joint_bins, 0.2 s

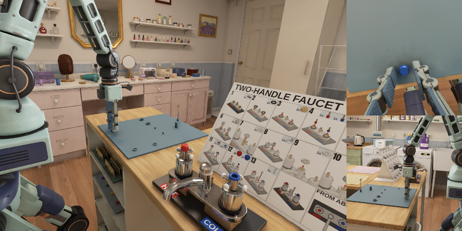R joints -13 18 10 134 -7 28 24, 343 127 41, 0 0 -100, 9 -100 0, 32. Torso joints 325. Base. Camera 90 -685 362, 55 77 -31, 82 -57 3

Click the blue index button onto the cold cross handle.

127 130 127 128 127 125 129 58 128 128 128 128
